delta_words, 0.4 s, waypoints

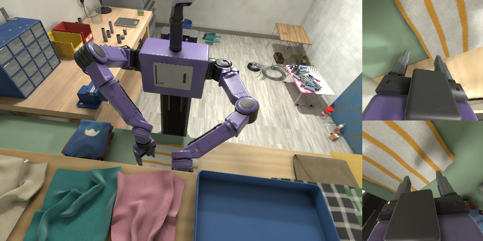R -121 834 451, 2 99 -11, -70 -6 -72, 67. L 53 834 329, 5 100 -6, 69 0 72, 67. Base. Camera 1686, 5 76 65, 100 -6 0

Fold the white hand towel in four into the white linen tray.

R right 66 down 7 away 71 cw 27 tipright 2 L left 49 down 7 away 18 tipaway 6 cw 27 tipleft 1 B500500500
